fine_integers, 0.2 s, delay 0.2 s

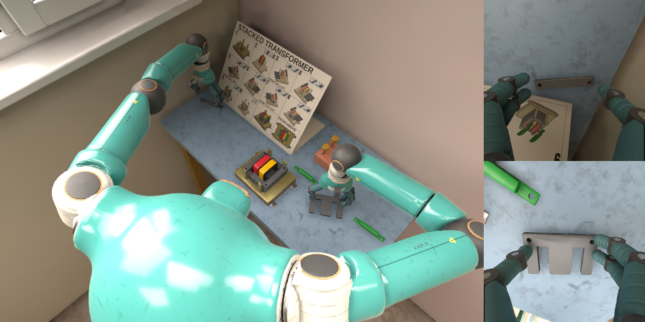R 376 -238 29, 0 0 -100, 24 -97 0, 80, tips 0 -51 145, 12 46 147, -12 44 146. L 636 302 52, -1 -1 -100, 25 97 -1, 90, tips 0 54 146, 12 -53 147, -12 -53 147. Base. Camera -96 -183 916, 48 24 -84, 37 -93 -6
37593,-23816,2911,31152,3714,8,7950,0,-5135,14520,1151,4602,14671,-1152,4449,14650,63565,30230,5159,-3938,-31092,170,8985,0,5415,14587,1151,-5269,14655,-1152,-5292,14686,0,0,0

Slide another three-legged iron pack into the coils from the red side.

38618,-18908,8183,30772,6102,48,6473,0,-1223,13823,1151,1751,14251,-1151,1564,14178,63537,30227,5167,-3940,-31094,173,9050,0,5446,14584,1151,-5243,14649,-1151,-5330,14683,1,5,0
